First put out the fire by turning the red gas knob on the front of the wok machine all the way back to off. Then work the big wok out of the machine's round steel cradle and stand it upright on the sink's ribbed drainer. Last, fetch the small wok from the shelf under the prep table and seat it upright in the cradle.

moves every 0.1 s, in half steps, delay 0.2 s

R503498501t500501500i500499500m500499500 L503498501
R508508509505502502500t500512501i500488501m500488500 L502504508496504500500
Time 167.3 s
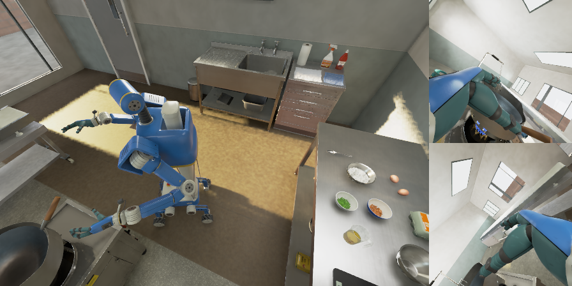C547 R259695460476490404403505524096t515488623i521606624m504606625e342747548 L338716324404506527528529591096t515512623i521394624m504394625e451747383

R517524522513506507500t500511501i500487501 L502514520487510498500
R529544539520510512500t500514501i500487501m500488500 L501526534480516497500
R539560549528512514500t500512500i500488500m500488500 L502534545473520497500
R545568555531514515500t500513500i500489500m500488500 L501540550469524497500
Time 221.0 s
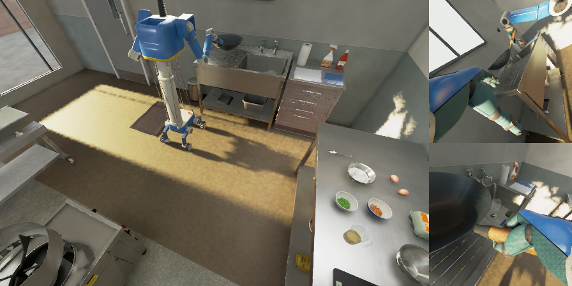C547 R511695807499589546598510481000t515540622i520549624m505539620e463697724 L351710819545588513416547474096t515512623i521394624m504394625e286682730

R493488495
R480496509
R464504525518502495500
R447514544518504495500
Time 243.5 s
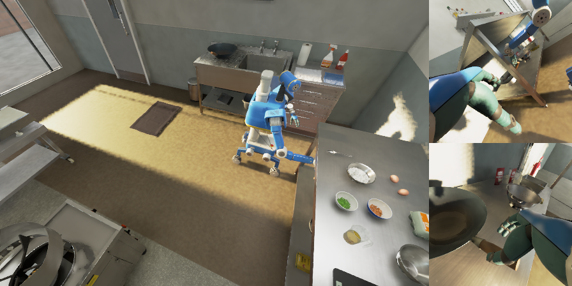C547 R752885470541591504483511402054t515513624i521581625m504581625e658837524 L729856640513588455474547584096t515512623i521394624m504394625e641827705

R504510500
R512524500
R519540501
R523548501t500502500i500499500
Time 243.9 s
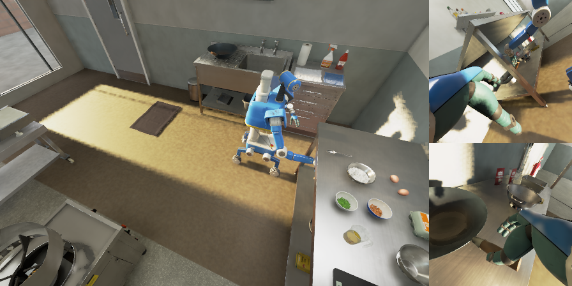C547 R752887470541591503483511402054t515513624i521581625m504581625e660837524 L729856640513588455475547584096t515512623i521394624m504394625e641827705

R522548502t501506500i500496500m500498500
R522542502t500505500i500495500m500495500
R517536502
R514532501t500506499i500496500m500498500
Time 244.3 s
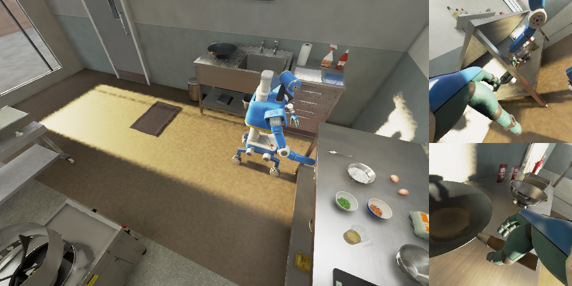C547 R757896470541591504483511402049t515515625i521579625m504581625e666834525 L729856640513588455475547584096t515512623i521394624m504394625e641827705

R513526502t501519496i499488498m500495499
R510520501t500506499i500496499m500498499
R505510502t501516497i499489498m500492499
Rt499490502i500506501m500500501
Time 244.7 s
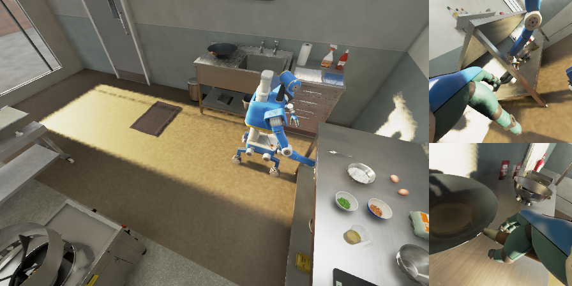C547 R760902470541591503483511402037t515523624i521573625m504577625e670832526 L729856640513588455475547584096t515512623i521394624m504394625e641827705

hold
Rt499497502i501500502m500497501
Rt500503501i500497501
Ri500495500m500495500
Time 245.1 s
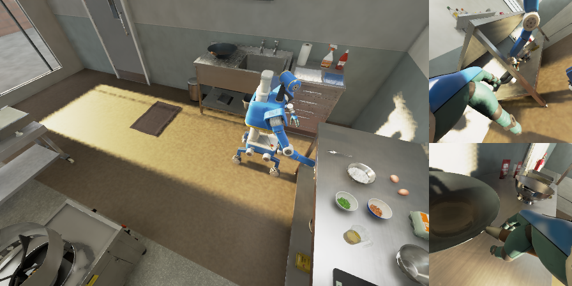C547 R760904470541591503483511402036t515523624i521573625m504574625e672832526 L729856640513588455475547584096t515512623i521394624m504394625e641827705

Rt500505500i500493500m500495500
Rt500505500m500495500
Rt500505500i500494500m500495500
Rt500505500i500493500m500494500
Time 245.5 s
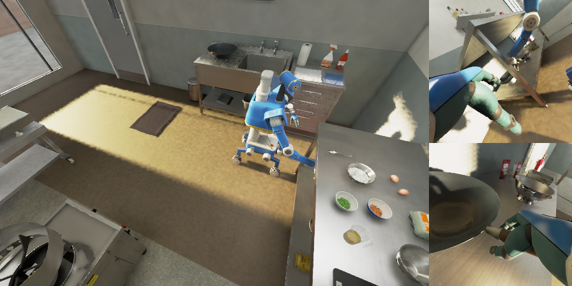C547 R760904470541591503483511402023t515529625i521566626m504567626e672832526 L729856640513588455475547584096t515512623i521394624m504394625e641827705

Rt500505500i500493500m500495500
Rt500505500i500493500m500494500
Rt500505500i500493500m500494500
Rt500505500i500498500m500494500
